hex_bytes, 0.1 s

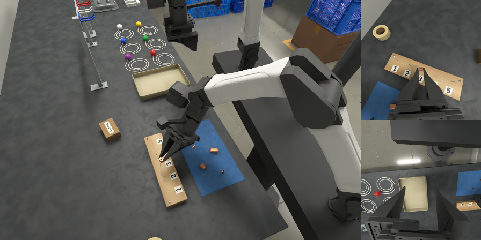R 48 430 703, 8 100 2, 18 0 -98, 75. L -47 562 302, -45 78 -44, -73 -4 68, 12. Camera 634, 1 79 62, 100 -1 0

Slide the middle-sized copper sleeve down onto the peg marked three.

8008008008008008000007F97F881580B80685FFA5
